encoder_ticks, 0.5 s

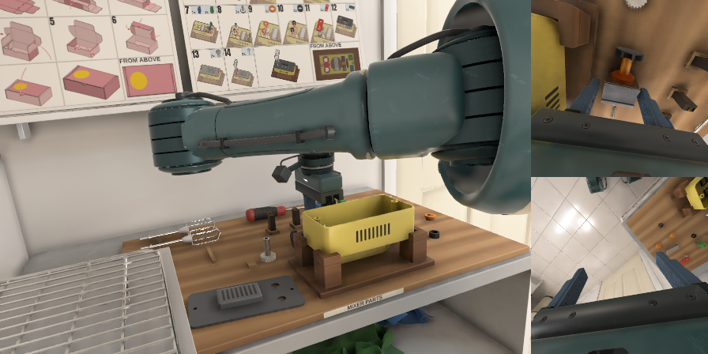R joints 133 14 -101 80 -49 98 -115, 416 -27 1236, 0 0 -100, 0 100 0, 110. L joints 74 75 -81 107 -96 85 152, 411 378 924, 0 0 -100, 87 50 0, 62. Torso joints 410. Base. Camera -270 352 1213, 95 18 -25, 16 -98 -9
3560,2213,900,2963,1487,3162,737,110,2887,2898,1129,3269,956,3013,3782,62,410,0,0,2048

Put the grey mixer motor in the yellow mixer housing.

3560,2213,900,2963,1487,3162,737,110,2887,2898,1128,3269,956,3012,3782,38,410,0,0,2048
